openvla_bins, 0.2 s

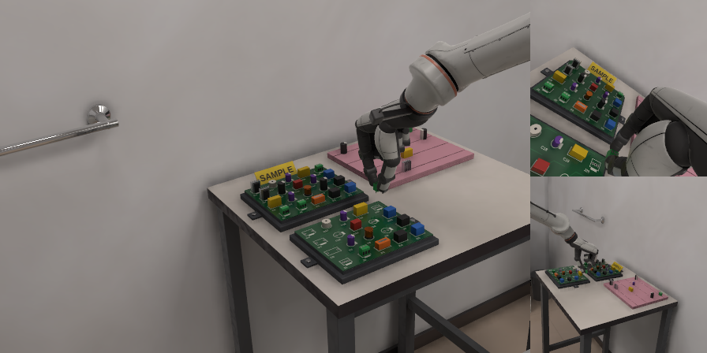R 223 7 1256, 6 87 49, -43 -42 80, 0, tips 21 52 176, 23 79 178, 9 64 89, -15 61 80, -31 59 72. Base. Camera 654, -8 -89 -44

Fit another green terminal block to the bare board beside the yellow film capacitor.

126 142 126 128 128 128 0 129 128 128 128 128 128 128 128 128 128 128 128 128 128 128 128 128 128
